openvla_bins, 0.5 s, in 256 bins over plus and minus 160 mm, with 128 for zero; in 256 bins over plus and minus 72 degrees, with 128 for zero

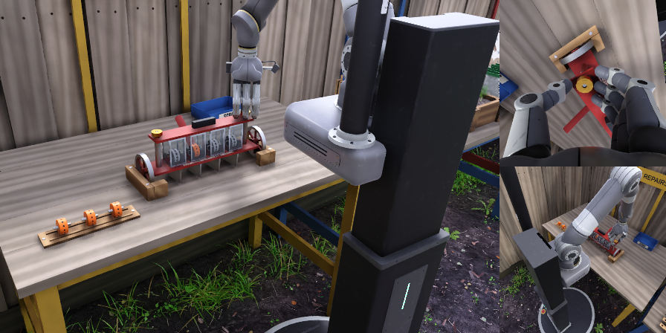R -16 -189 1486, -5 88 48, 5 48 -88, 40, tips 0 -31 176, 30 29 178, 0 32 178, -30 29 178. Base. Camera 719, 4 -88 -47

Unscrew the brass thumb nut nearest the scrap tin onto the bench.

127 130 127 124 182 157 67 128 128 128 128 128 128 128 128 128 128 128 128 128 128 128
